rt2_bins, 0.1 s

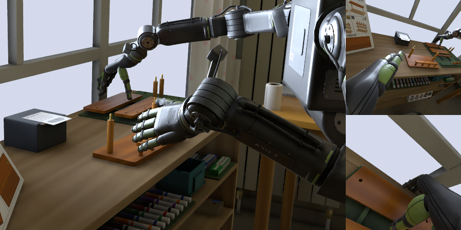R 563 -550 51, 0 0 -100, 92 -38 0, 92, tips 15 -7 124, 20 97 127, 4 101 125, -13 102 122, -28 101 104. L 336 201 158, -35 -74 -57, -93 37 7, 30, tips 56 -104 74, 27 -144 97, 4 -154 102, -18 -145 97, -40 -123 85. Base. Camera 372 1247 469, 0 -97 -26, -100 -1 6

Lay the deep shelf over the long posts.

0 128 128 123 128 128 128 12 128 128 128 128 128 128 128 128 128 128 128 128 128 128 128 128 128 128 128 128 128 176 128 128 128 128 128 128 128 128 128 128 128 128 128 128 128 128 128 128
